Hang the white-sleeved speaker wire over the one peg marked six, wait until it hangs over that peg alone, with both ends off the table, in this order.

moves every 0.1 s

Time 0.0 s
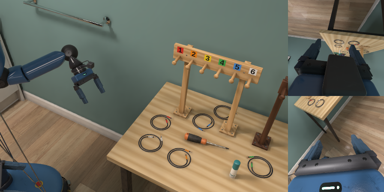C542 R394720386574560530527514405094e283691412 L441721497546577456565504576094e340691496

hold
B502501500
B506504500
B513508500
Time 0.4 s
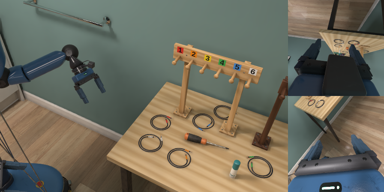C542 R395720386575560530527513405094e284691412 L442721497547577456565504576094e341691496

B519511500
B525514500
B529518500
B533520500
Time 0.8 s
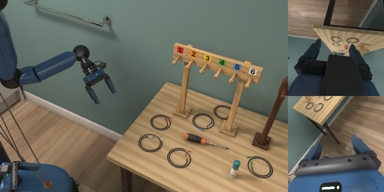C542 R410720386574560530527514405094e297691411 L457721496546577456565504576094e353691495

B536521499
B538522499
B538523500
B538523500
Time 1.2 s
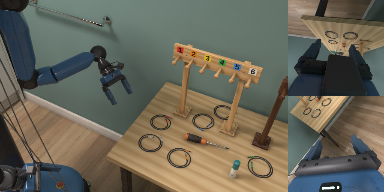C542 R429720385574560529527514405094e316691410 L476721495546577456565504576094e373691494

B537522500
B535521500
B531518500
B526515500
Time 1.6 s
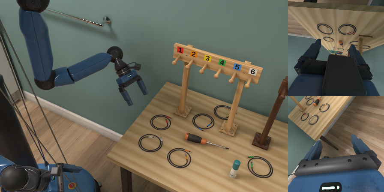C542 R447720384574560529527514405094e334691410 L494722494546577456565504576094e391691493

B521512500
B515509500
B509506500
hold
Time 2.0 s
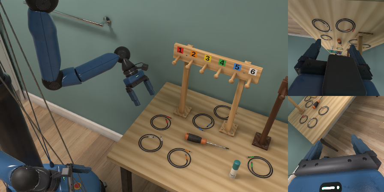C542 R454720384574560529527514405094e342691409 L501722494546577456565504576094e399691493

hold
hold
hold
hold
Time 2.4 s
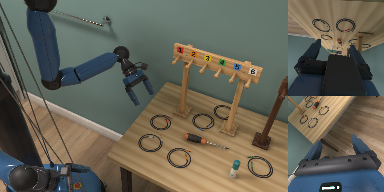C542 R453720384575560529527514405094e342691409 L500721494546577456565504576094e399691493

hold
hold
hold
hold
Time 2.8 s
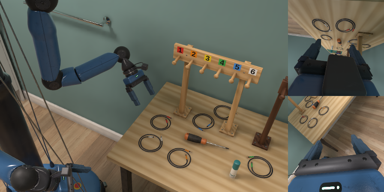C542 R453720384574560529527514405094e342691409 L500722494546577456565504576094e399691493

L500500499503503498492
L502501498506507495484
L505502496510512492500
L506503495515516489477
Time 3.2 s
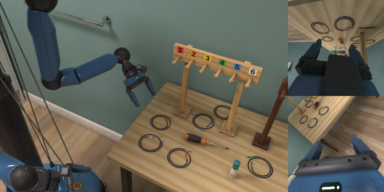C542 R453720384574560529527514405094e342691409 L502722493548578459575489565085e399691493

L507504494518520486500
L508504494519522484486
L508504493520523484500
L507504493522523485492
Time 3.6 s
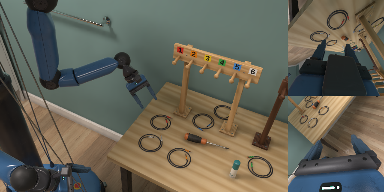C542 R453720384574560529527514405094e342691409 L505724490553578466585455529057e397691494

L507504493522522486500
L508504493522522487493
L508503493523523487500
L508503493523523488492
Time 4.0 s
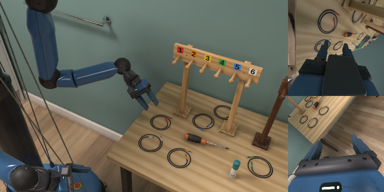C542 R453720384574560529527514405094e342691409 L509726487558577473575437480042e396691495

L506504493523522489500
L504505493523522489492
L501505493524523490500
L500505492525523490493
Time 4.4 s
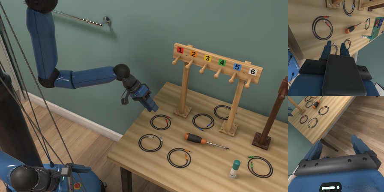C542 R453720384574560529527514405094e342691409 L510728483562576481550443435026e394690496

L499505491525522491500
L498506492525521492491
L498506492525522493500
L499506491525522494500
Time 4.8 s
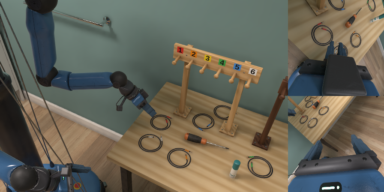C542 R453720384574560529527514405094e342691409 L510731480566574488516471406017e392690498

L500508491524519494500
L500511491520516495500
L500516491514512496500
L502520490509508498500
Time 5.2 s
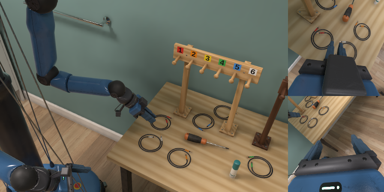C542 R453720384574560529527514405094e342691409 L510737476569572494493498400017e392690500

L503523490505504499500
L503523491
L501518494
L501510497
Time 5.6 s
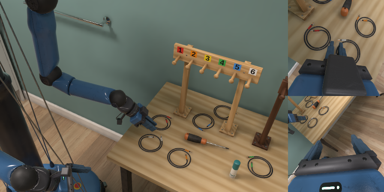C542 R453720384574560529527514405094e342691409 L511746472569572494491501400017e395690500

L501504498
hold
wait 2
L499501500
L498503500500499500500
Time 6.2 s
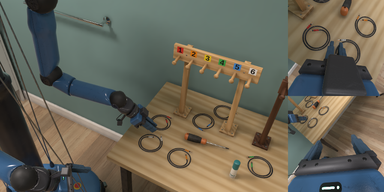C542 R453720384574560529527514405094e342691409 L511747472569572494491500400017e396690500

L498505500
L498505499500499500500
L498504499
L498504499500499500500
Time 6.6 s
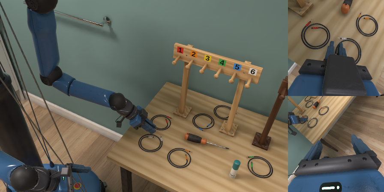C542 R453720384574560529527514405094e342691409 L510749471569572495493500400017e396690500

L497505500
L498505500499499500500
L498505500500499500500
L498505499500499500500
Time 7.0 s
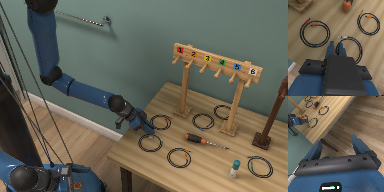C542 R453720384574560529527514405094e342691409 L509751471569572496494500400017e395690500

L498505499500499500500
L499505500
L500504500
L500506500
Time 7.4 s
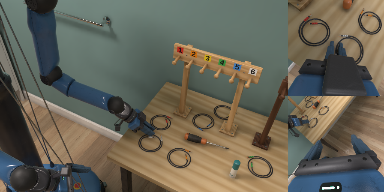C542 R453720384575560529527514405094e342691409 L509753471570572497495500400016e396690500

L501500500500500500500
L500500500
hold
hold
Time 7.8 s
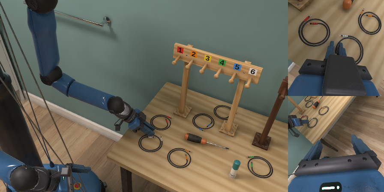C542 R453720384574560529527514405094e342691409 L509753471570571497495500400016e395690500

hold
hold
L500501499500500501500
L500501495
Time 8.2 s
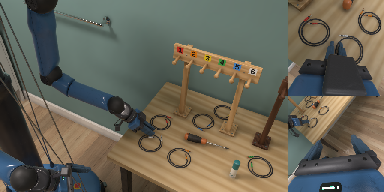C542 R453720384574560529527514405094e342691409 L509753471570572497495500400016e396690500

L500501491
L500499493
L500497499
L501497505
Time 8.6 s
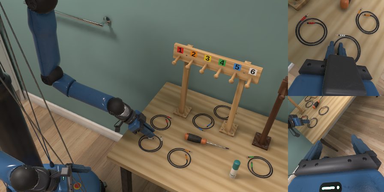C542 R453720384574560529527514405094e342691409 L509752469569572497495500400017e396690500

L500499509
L500503506
L500507502500500500497
L500505500500500500496
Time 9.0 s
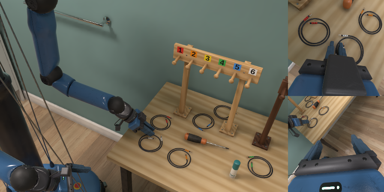C542 R453720384574560529527514405094e342691409 L509753471569572497495500400017e396690500

hold
L500503499500500501497
hold
L500503499500500500497
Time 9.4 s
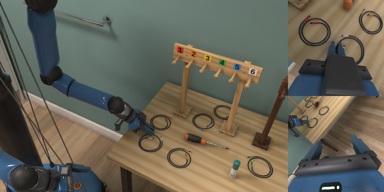C542 R453720384575560529527513405094e342691409 L509753471569572497495500400010e396690500

hold
L500503499500500501497
hold
hold
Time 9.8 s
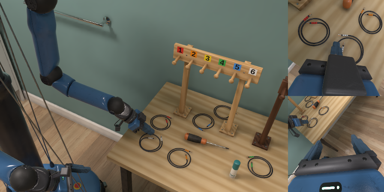C542 R453720384575560529527514405094e342691409 L509753471569572497495500400000e396690500

hold
hold
L501498501
L501494501
L501486500
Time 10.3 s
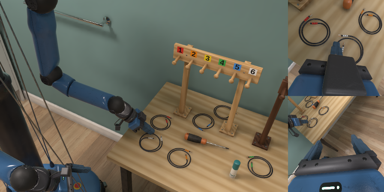C542 R453720384574560529527514405094e342691409 L509752471569572497495500400000e396690500

L500481500499500500500
L499483500
L499488500
hold
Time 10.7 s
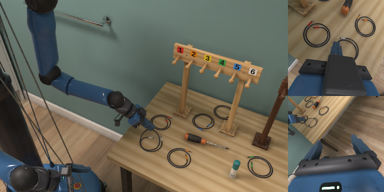C542 R453720384574560529527514405094e342691409 L509745471569572496495499400000e394690501

hold
hold
hold
L500493500
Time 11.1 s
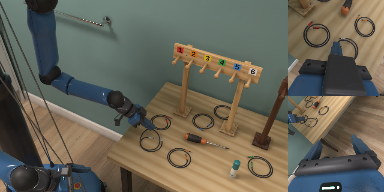C542 R453720384574560529527514405094e342691409 L509745471569572496495499400000e394690501

L500486499
L500476498501499499500
L500466498
L500458497
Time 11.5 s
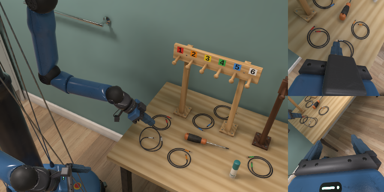C542 R453720384574560529527514405094e342691409 L509735470570572498496500400000e394690501

L501453496500500499500
L501450496
L501449496500500499500
L501450495500500499500
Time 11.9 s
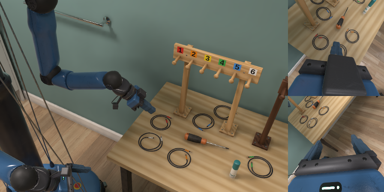C542 R453720384574560529527514405094e342691409 L509716469570571497496500400000e396690501

L503450495
L506451495500500499500
L510452495
L514453494500500499500
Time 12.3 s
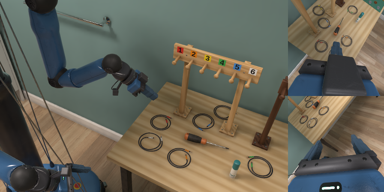C542 R453720384574560529527514405094e342691409 L511693467572570497496500400000e407691496

L518453494
L519453494500499499500
L520454494
L523460493500500499500
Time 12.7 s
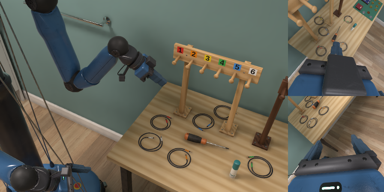C542 R453720384574560529527514405094e342691409 L519670464573569498497500400000e427688487

L528467492
L535476489500500499500
L541485487500500498500
L545491486
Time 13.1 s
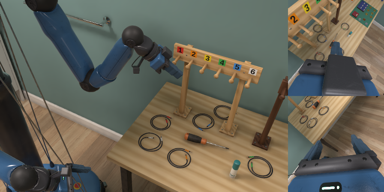C542 R453720384574560529527514405094e342691409 L535659459574568498497500400000e445681480

L547494485500500499500
L548495485500500498500
L548496485
L547496485
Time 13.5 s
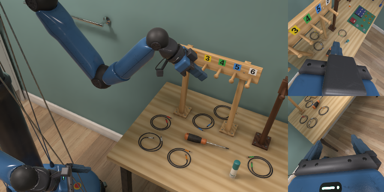C542 R453720384574560529527514405094e342691409 L556657452575567498497500400000e458672475

L547495485499500498500
L548495485
L547496485500500498500
L543496486
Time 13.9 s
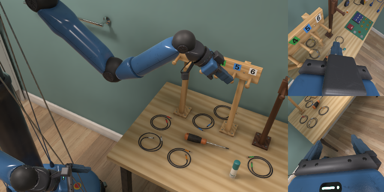C542 R453720384574560529527514405094e342691409 L577654446576565498497500400000e471660471

L537497488
L527498492
L517499495
L508499498
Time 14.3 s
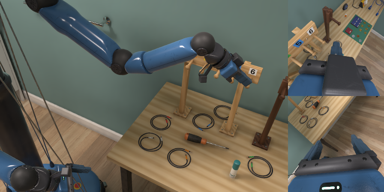C542 R453720384574560529527514405094e342691409 L590653442576565498497500400000e478650469

L502500500500500499500
hold
hold
L496504501
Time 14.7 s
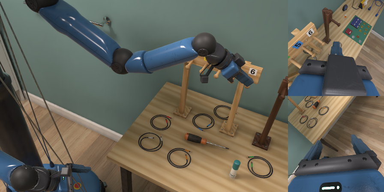C542 R453720384574560529527514405094e342691409 L591653442576564498497500400000e478650469

L490510503500500500508
L483519506
L477526509500500501500
L471532512
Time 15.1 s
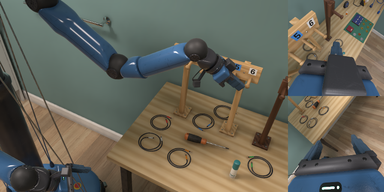C542 R453720384574560529527514405094e342691409 L584661444576565498497500400000e472659471

L468535513500500501500
L468536513500500502500
L468536513500500502505
L467537512
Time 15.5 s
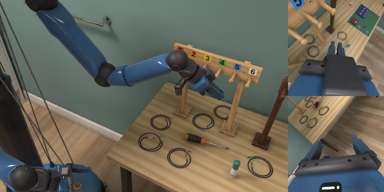C542 R453720384574560529527514405094e342691409 L569677450575567498497500400011e458673477

L467537512500499502500
L468536512
L468536512500500501500
L467537513500500502500
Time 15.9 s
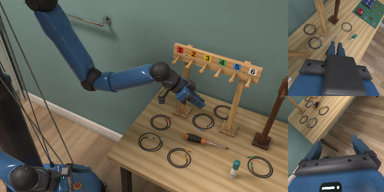C542 R453720384574560529527514405094e342691409 L555693455573568498497500400011e442683483

L467537513500500502505
L468536512
L468536512500500501500
L467536513500500502500
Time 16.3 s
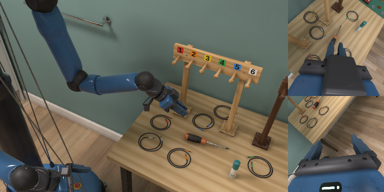C542 R453720384574560529527514405094e342691409 L542708460572569498497500400016e425689489

L467537513
L468536512500500501500
L468536512500500502500
L470535512
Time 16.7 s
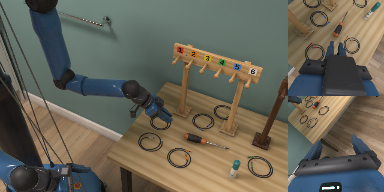C542 R453720384574560529527514405094e342691409 L526726466570571498497500400016e410691495

L473533511
L476530509
L479527507500500501500
L483524506
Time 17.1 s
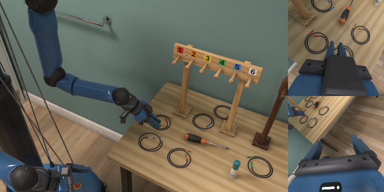C542 R453720384574560529527514405094e342691409 L515740470569572498497500400016e399691499

L486520506
L490515504
L493509502
L497504501
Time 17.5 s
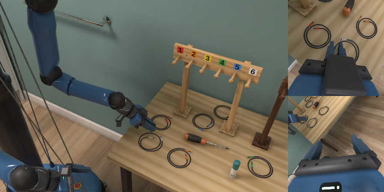C542 R453720384574560529527514405094e342691409 L510747472569572498497500400016e395690500

hold
hold
hold
L499501500
L498503500
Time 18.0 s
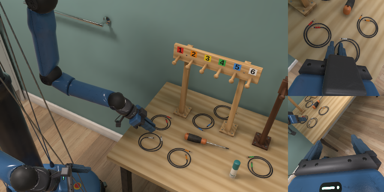C542 R453720384574560529527514405094e342691409 L509747472569572498497500400016e395690500

L498504500
L498505500500501500500
L497505501
L497505501500501500500
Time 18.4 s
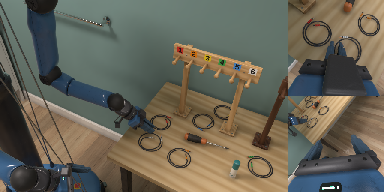C542 R453720384574560529527514405094e342691409 L508750472569572497496500400016e394690500

L498505500
L498505500500501500500
L498504500
L499504500
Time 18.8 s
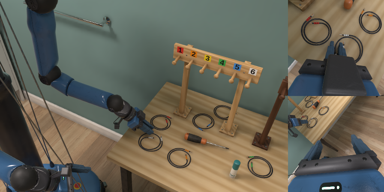C542 R453720384574560529527514405094e342691409 L508752472569572496495500400016e394690501

L500505500
L500505500
L499505501
L500505500
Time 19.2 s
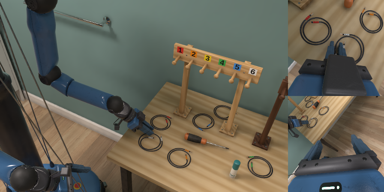C542 R453720384575560529527514405094e342691409 L508753472570572496495500400016e394690500

L500507500
L500500500
L500500501500500501500
hold
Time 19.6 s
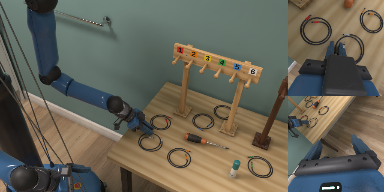C542 R453720384574560529527514405094e342691409 L508753472569572497495500400016e394690501

L500500500
hold
hold
L500502500
L500503500500500500497
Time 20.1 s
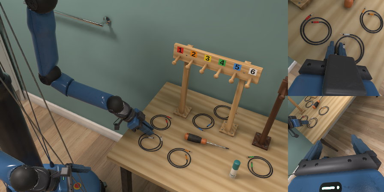C542 R453720384574560529527514405094e342691409 L508753472570572497495500400016e394690501

hold
hold
hold
hold
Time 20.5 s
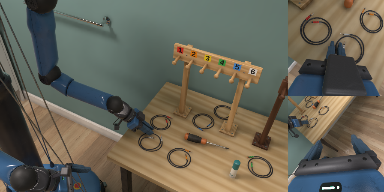C542 R453720384575560529527514405094e342691409 L508753472570571497495500400013e394690501

L500503500500500501497
hold
L500503500500500501497
hold
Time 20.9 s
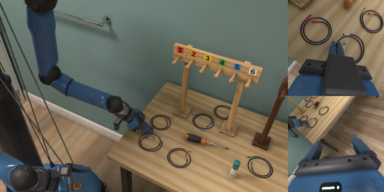C542 R453720384575560529527514405094e342691409 L507753473570572497495500400006e394690501

L500503500500500500497
hold
hold
hold
hold
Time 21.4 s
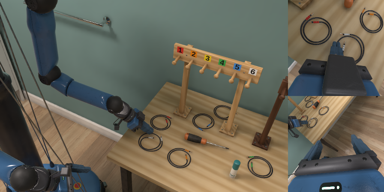C542 R453720384575560529527514405094e342691409 L507753472570571497495500400001e394690501

L500499500500500501500
L500495500
L501484499
L500474498
